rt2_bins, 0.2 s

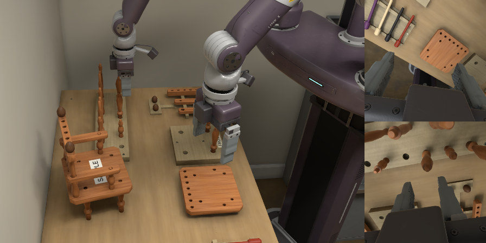R 456 -401 141, -1 1 -100, -41 -91 0, 40. L 495 105 308, 0 0 -100, 0 -100 0, 94. Base. Camera 970 667 925, -45 -65 -61, -84 53 6

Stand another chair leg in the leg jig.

0 137 119 127 128 128 128 147 128 128 128 128 128 128 0 128 128 128
